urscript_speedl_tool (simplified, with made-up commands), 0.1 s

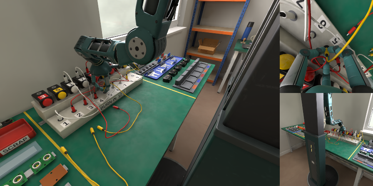R -181 373 562, 0 100 0, -30 0 -95, 6, tips 0 -11 151, 11 6 152, -9 5 150. Base. Camera 442, 1 58 82, 100 -2 0

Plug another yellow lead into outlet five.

speedl(in_tool([0.005, -0.001, 0.036, 0.00, 0.00, 0.00]), a=5)
rq_move(255)
set_thumb([0.000, 0.019, -0.015])
set_index([-0.023, -0.022, -0.023])
set_middle([0.029, -0.016, -0.016])
set_base([0.000, 0.000, 0.00])
